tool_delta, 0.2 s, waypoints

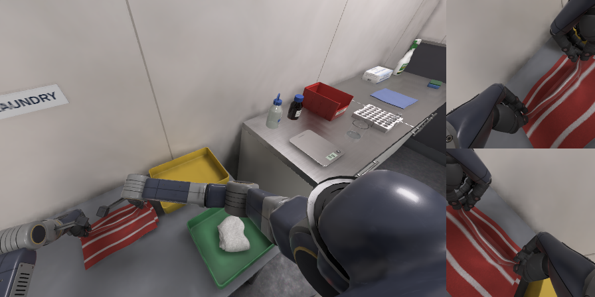R -328 652 349, 4 100 -4, -70 6 71, 0, tips 14 36 125, 22 51 126, 4 52 127, -12 47 122, -28 49 110. L -484 653 248, 3 100 -6, 36 -7 -93, 0, tips 15 -36 125, 22 -51 126, 4 -50 126, -13 -47 122, -28 -49 109. Base. Head -32 44. Camera 706, 0 70 71, 100 0 0

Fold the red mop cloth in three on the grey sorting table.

R494519519501499500499t502520493i498490496m501494497r500500500l500500500 L493482518500499500500t502481493i498511496m500506497r500500500l500500500
